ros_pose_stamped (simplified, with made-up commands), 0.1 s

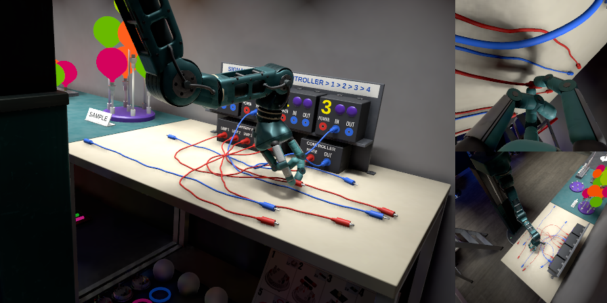R 452 -219 37, -4 -57 -82, -6 -82 57, 21, tips 0 30 107, 12 7 150, -11 6 149. Base. Camera -373 -567 367, 80 52 -29, 56 -82 8
pose: {position: {x: 0.4523, y: -0.2193, z: 0.0370}, orientation: {x: 0.953, y: -0.035, z: -0.010, w: 0.301}}
gripper: {position: 0.0210}
thumb: {thumb_x: 0.0000, thumb_y: 0.0298, thumb_z: 0.1067}
index: {index_x: 0.0122, index_y: 0.0070, index_z: 0.1497}
middle: {middle_x: -0.0109, middle_y: 0.0063, middle_z: 0.1493}
base: {forward: 0.0000, left: 0.0000, turn_left: 0.000}

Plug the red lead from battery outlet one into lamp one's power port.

pose: {position: {x: 0.4572, y: -0.2117, z: 0.0800}, orientation: {x: 0.952, y: -0.031, z: 0.007, w: 0.306}}
gripper: {position: 0.0196}
thumb: {thumb_x: 0.0000, thumb_y: 0.0297, thumb_z: 0.1067}
index: {index_x: -0.0102, index_y: -0.0056, index_z: 0.1334}
middle: {middle_x: 0.0108, middle_y: -0.0065, middle_z: 0.1327}
